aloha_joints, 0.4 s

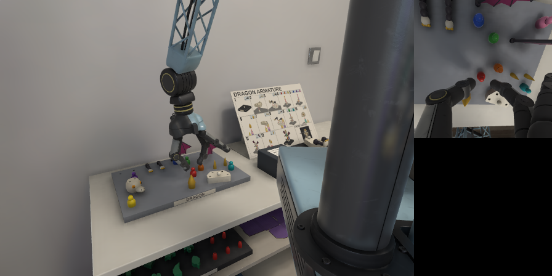R joints -56 38 -4 111 -6 33 107, 451 473 74, 7 -8 -99, 66 -74 11, 30, tips 0 -28 176, 30 125 157, 0 25 178, -30 125 157. Torso joints 515. Camera -233 291 409, 93 17 -34, 17 -98 -4
[-0.984, 0.669, -0.073, 1.929, -0.107, 0.571, 1.863, 0.20, 0.000, -0.028, 0.176, 0.030, 0.125, 0.157, 0.000, 0.025, 0.178, -0.030, 0.125, 0.157, 0.515]

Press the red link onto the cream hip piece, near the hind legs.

[-0.986, 0.704, -0.076, 1.930, -0.106, 0.533, 1.865, 0.13, 0.000, -0.022, 0.176, 0.030, 0.124, 0.158, 0.000, 0.020, 0.178, -0.030, 0.125, 0.157, 0.515]
